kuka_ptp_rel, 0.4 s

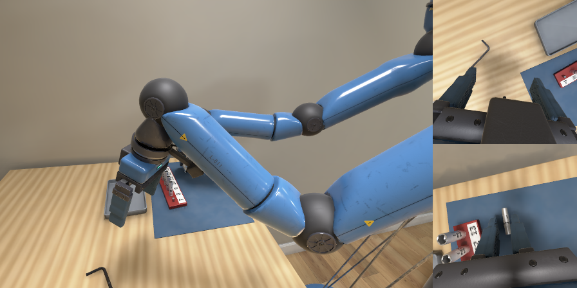R joints -22 48 43 -26 -79 -105, 727 -56 42, 36 -32 -88, -76 -65 -7, 22. L joints 10 33 96 0 -111 -5, 637 314 154, 29 5 -96, 9 -100 -3, 94. Torso joints 621. Camera 363 607 470, 32 -85 -42, -92 -39 8

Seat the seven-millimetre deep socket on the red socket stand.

R: PTP_REL {A1 1.19, A2 1.82, A3 -6.37, A4 3.33, A5 4.01, A6 -0.11}
L: PTP_REL {A1 0.06, A2 -0.03, A3 0.07, A4 0.05, A5 -0.03, A6 -0.03}
